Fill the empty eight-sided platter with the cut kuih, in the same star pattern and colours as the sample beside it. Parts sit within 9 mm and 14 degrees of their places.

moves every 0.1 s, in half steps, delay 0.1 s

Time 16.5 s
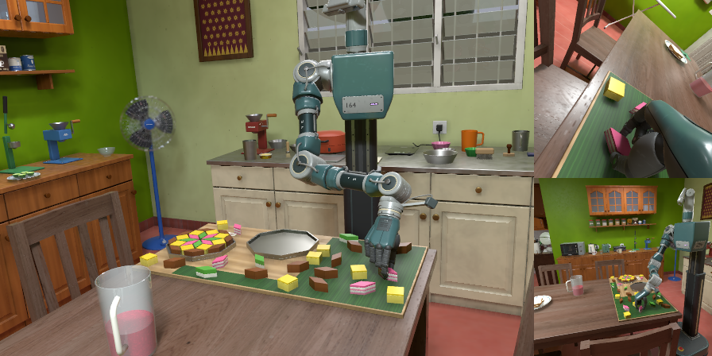C513 R568629522499600501445500416012t515529624i515566625m506544572r490540564l478539557e527576606

R497474505500504500500e490496496
R489462510500514500500e490496496
R475456522500526500500e489500503
R462456535500534500500
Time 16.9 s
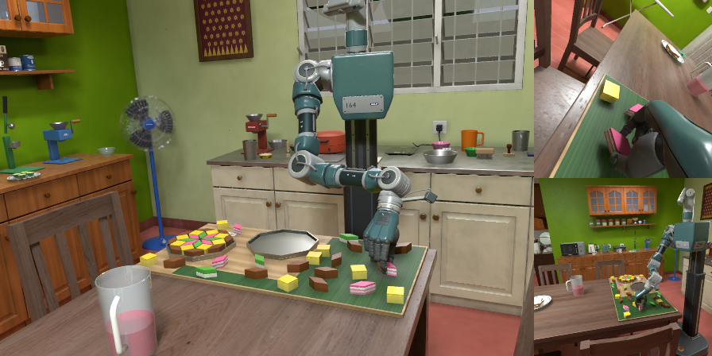C513 R567625523500600501442500418012t515529624i515566625m506544572r490540564l478539557e526575606

R446466549500538500500
R432476559500538500500
R423488567502540501500
R420494571502540501500e461518547
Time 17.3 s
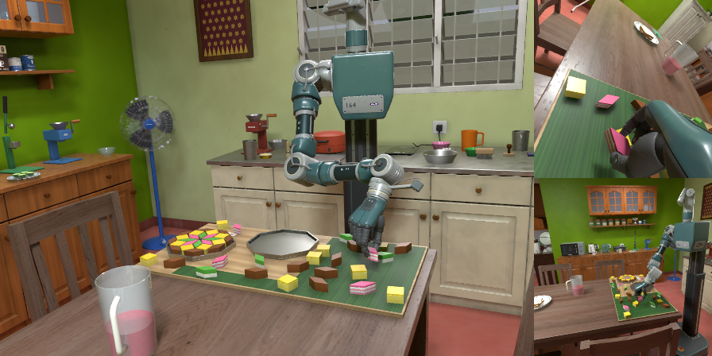C513 R557618531500600500424500435012t515529624i515566625m506544572r490540564l478539557e522578611

R421498569502540501500e460514548
R422500569501538503500
R422500569502540501500
R422500569502540501500
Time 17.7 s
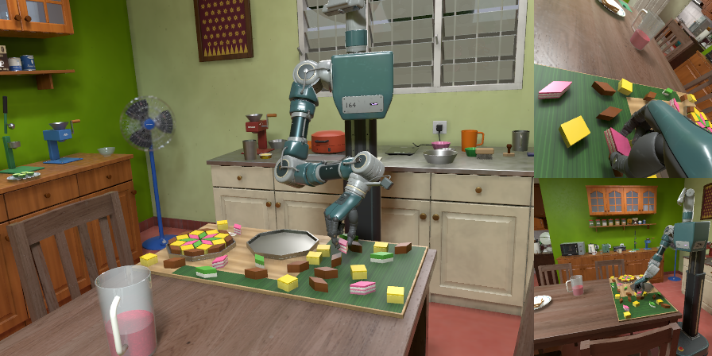C513 R541617545500600500409500458011t515529624i515566625m506544572r490540564l478539557e514581621

R423500567500540500500e495520568
R423500567501538503500e532532584
R423500570502540501500e558534588
R422502572502540501500e557526578
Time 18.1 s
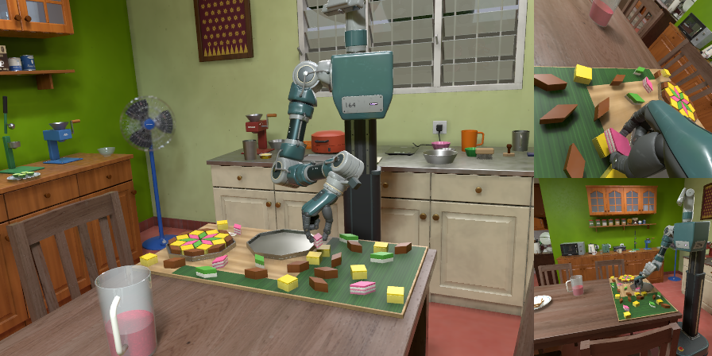C513 R525617558501600500401501484011t515529624i515566625m506544572r490540564l478539557e513585635

R420502571501540503500e546516566
R421500569501538503500e538510557
R425502567501538503500e532506546
R429506564501540503500e527504536
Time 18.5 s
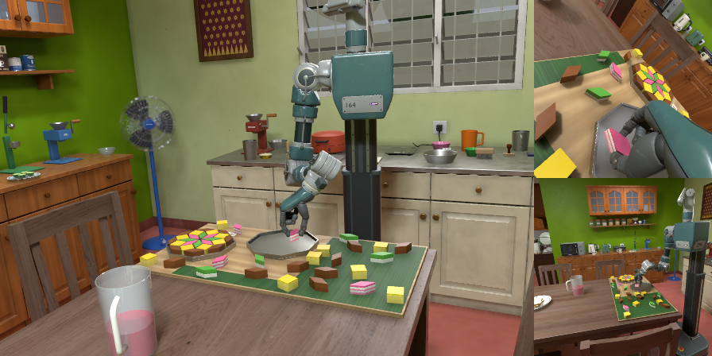C513 R508617574501600500401501514011t515529624i515566625m506544572r490540564l478539557e524589651

R440510554501540503500e531504519
R457512539500540500500e539504501
R477510521500530500500e536502492
R492504509e519500493
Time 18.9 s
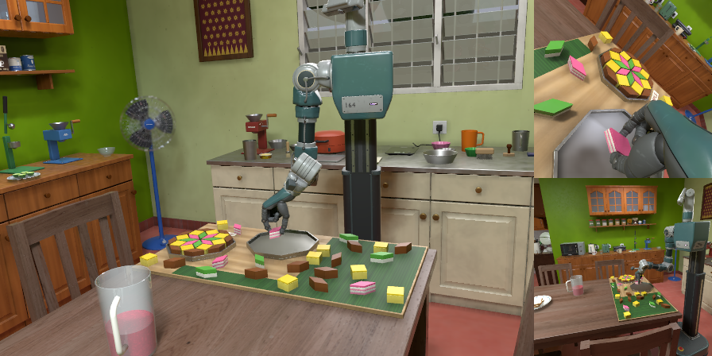C513 R497619583501600500407501537011t515529624i515566625m506544572r490540564l478539557e529590654

hold
R502500501
hold
hold
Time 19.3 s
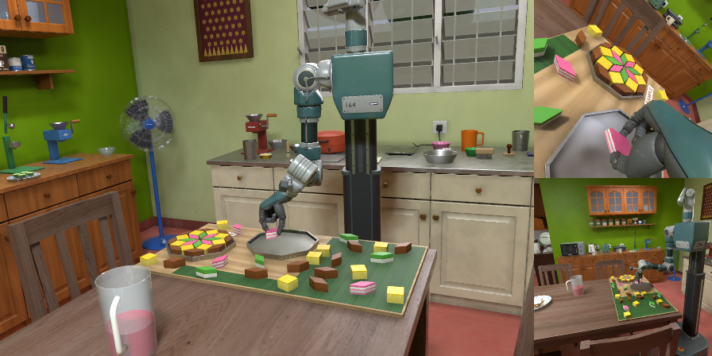C513 R496619584501600500410501543011t515529624i515566625m506544572r490540564l478539557e531590653

hold
R503498499
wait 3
R502506501498498503500
R499514502494496506500
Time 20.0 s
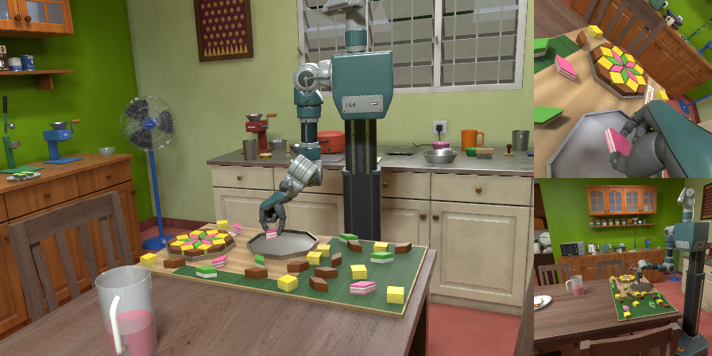C513 R496620583500600500410500543011t515529624i515566625m506544572r490540564l478539557e532590653

R500526504
R501534503
R502534501
R502526501
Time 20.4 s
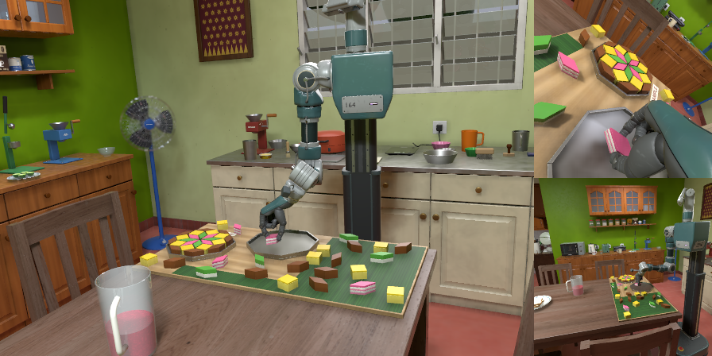C513 R495626583498600498409499541011t515529624i515566625m506544572r490540564l478539557e532590656

R502514501
hold
hold
hold
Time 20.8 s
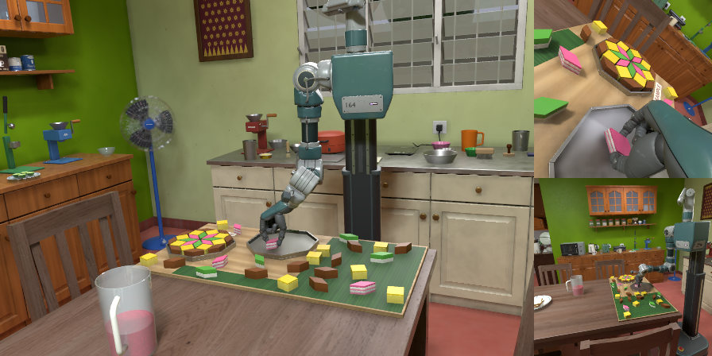C513 R495628583498600498409499542011t515529624i515566625m506544572r490540564l478539557e533590656

R502500501t500501500i500499500
R502502501t500501500i500499500
Rt500499500i500501500
Rt500498500i500502500
Rt500497500i500503500
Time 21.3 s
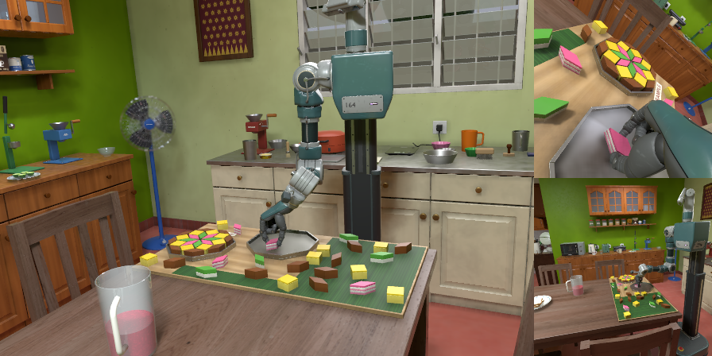C513 R495628583498600498409499541012t515528624i515566625m506544572r490540564l478539557e533590656

R502494501t500496500i500504500
R502480501t500491500i500509500m500500501r500500501l500500501
R502466501t500492500i500507500m500500502r500500502
R499462497499490502500t500494500l500500502
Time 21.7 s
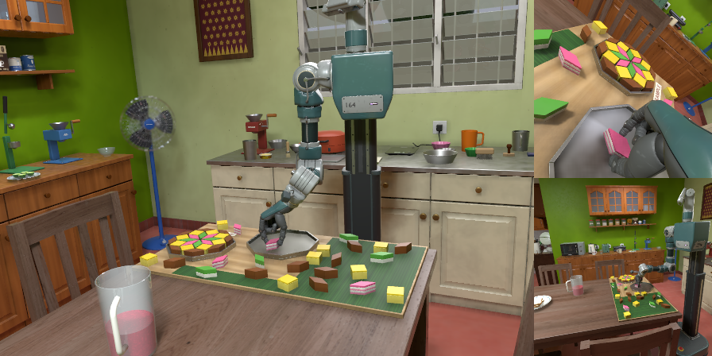C513 R495627583498600498409499542020t515523624i516572625m506544572r490540564l478539558e533590656

R498468492500480500500
R495480485500468500500m500500501e465498511
R495492478501462498500e459498512
R491498469502458501500r500500501l501500500e457496508
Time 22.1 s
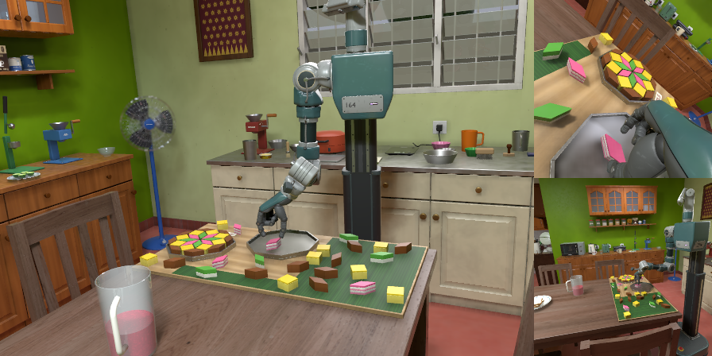C513 R494621581499600497404499527028t515518624i515576625m506544574r490540565l478539559e527590658

R490498463502458501500e458494502
R489498460500458500500
R488498459500458500500
R488498459500458500500
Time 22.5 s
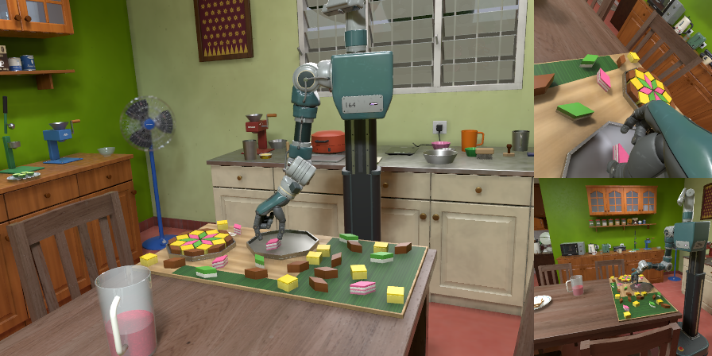C513 R492621575499600499400499502028t515517624i515576625m506544574r490540566l479539559e521589658

R489498460500458500500
R489498460501458498500
R488498459500458500500
R488498459500458500500
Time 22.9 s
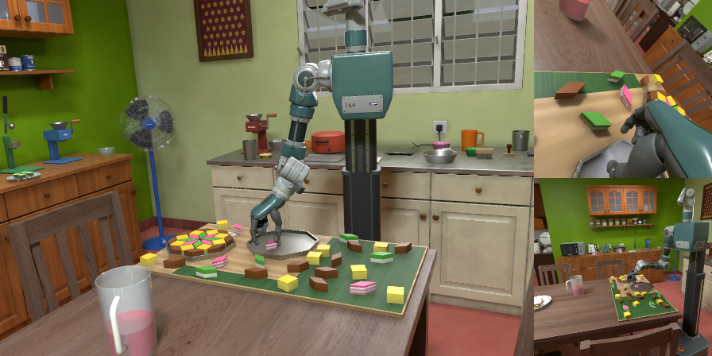C513 R490621567500600500404500473028t515517624i515576625m506544574r490540566l479539559e513587657

R489500460500458500500
R491504461500458500500e452482494
R492510464500458500500e453482496
R494514472500460500500e454482502
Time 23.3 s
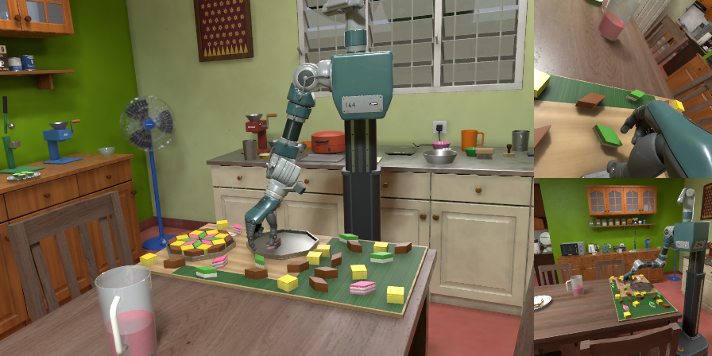C513 R487621558500600501415500447028t515517624i515576625m506544574r490540566l479539559e504585655

R496512481499462502500
R498508492499474502500
hold
hold
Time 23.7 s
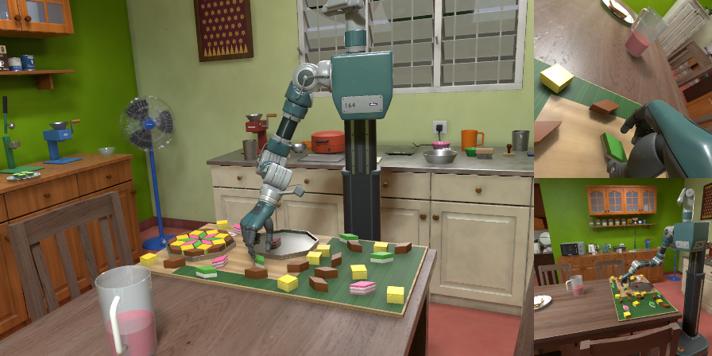C513 R485624554499600501432500427028t515517624i515576625m506544574r490540566l479539559e496581656

hold
hold
R501512503t500505500i499496500
R499526502
R499532502t500505500i500496500
